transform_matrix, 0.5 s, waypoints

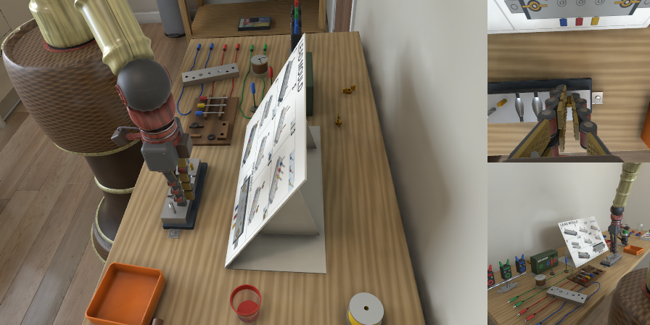R 492 -453 64, 0 0 -100, 11 -99 0, 6. Camera 788 -915 672, -22 67 -71, 97 21 -10
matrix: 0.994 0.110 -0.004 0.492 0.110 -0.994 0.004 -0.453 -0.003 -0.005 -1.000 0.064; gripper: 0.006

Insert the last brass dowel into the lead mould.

matrix: 0.994 0.110 -0.005 0.493 0.110 -0.994 0.007 -0.453 -0.004 -0.007 -1.000 0.065; gripper: 0.000
